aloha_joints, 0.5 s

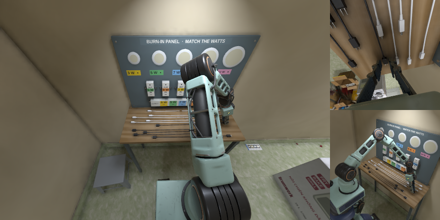R joints -8 56 -47 98 34 32 40, 499 -324 34, 1 -37 -93, 100 3 0, 26. Torso joints 307. Base. Camera 0 134 683, 69 -1 -72, -2 -100 0
[-0.132, 0.978, -0.813, 1.714, 0.589, 0.550, 0.694, 0.19, 0.307, 0.000, 0.000, 0.000]

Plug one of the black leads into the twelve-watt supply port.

[-0.125, 0.990, -0.802, 1.710, 0.596, 0.538, 0.694, 0.06, 0.307, 0.000, 0.000, 0.000]
